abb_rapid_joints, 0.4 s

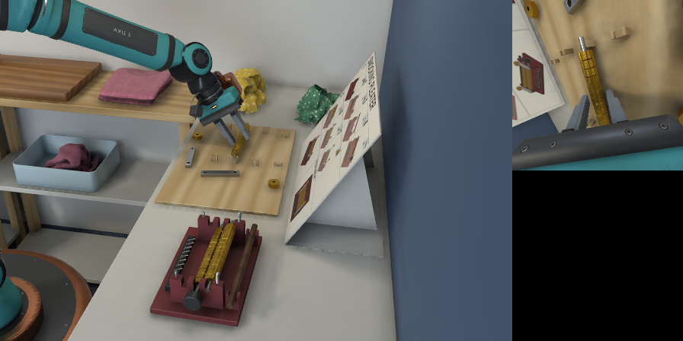R joints -51 1 116 -32 41 -29, 538 466 35, 53 10 -84, -83 -16 -54, 31. Camera 984 -684 688, -28 81 -52, 94 34 2
MoveAbsJ [-51.1,1.3,115.7,-31.8,41.4,-29.5], vmax, fine, tool0;
g_MoveTo 31.4;

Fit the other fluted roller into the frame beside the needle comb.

MoveAbsJ [-51.1,0.7,114.7,-31.5,42.9,-30.4], vmax, fine, tool0;
g_MoveTo 0.4;
